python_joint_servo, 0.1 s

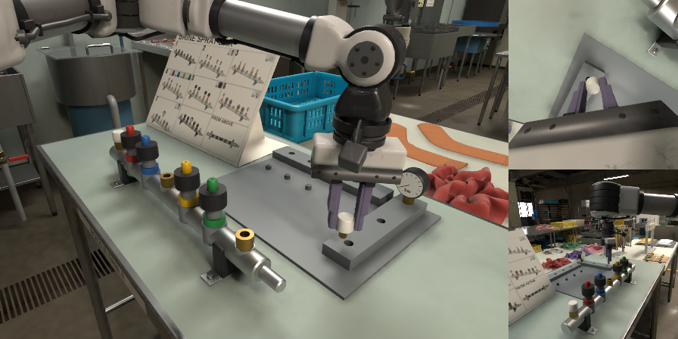R joints -32 97 98 113 86 80 68, 658 -184 72, 0 0 -100, -53 85 1, 25. Torso joints 685. Base. Camera 262 -335 351, 70 56 -45, 63 -78 1
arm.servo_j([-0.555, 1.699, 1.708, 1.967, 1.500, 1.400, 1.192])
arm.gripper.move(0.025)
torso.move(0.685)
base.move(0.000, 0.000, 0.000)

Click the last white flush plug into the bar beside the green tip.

arm.servo_j([-0.655, 1.740, 1.657, 2.123, 1.463, 1.415, 1.137])
arm.gripper.move(0.012)
